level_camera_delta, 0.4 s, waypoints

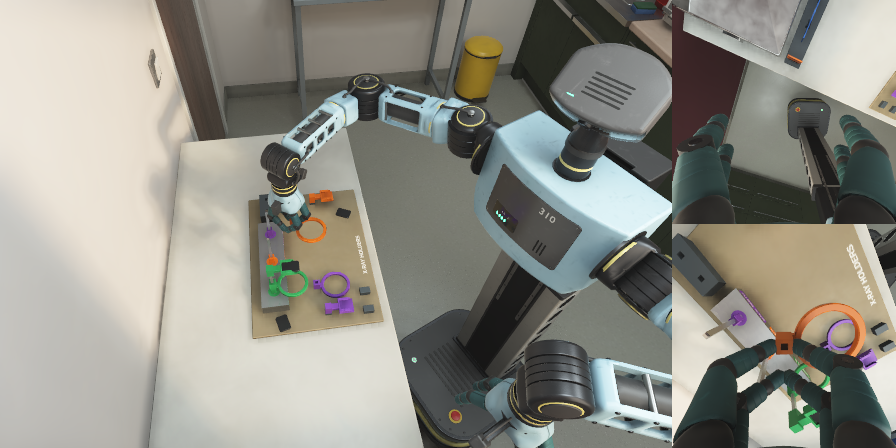R -117 900 714, 1 100 0, 89 -1 -45, 11, tips 19 -13 130, 19 14 130, -19 5 127, -19 -5 127. L 247 711 170, 0 100 0, -52 0 86, 112, tips 19 66 131, 19 -66 131, -19 -66 131, -19 66 131. Base. Camera 1066, 0 78 62, 100 0 0

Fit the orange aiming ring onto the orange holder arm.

R447489439500431501489t500517492i500474486m500483490r500518490 L500500499500500500500 B500500500
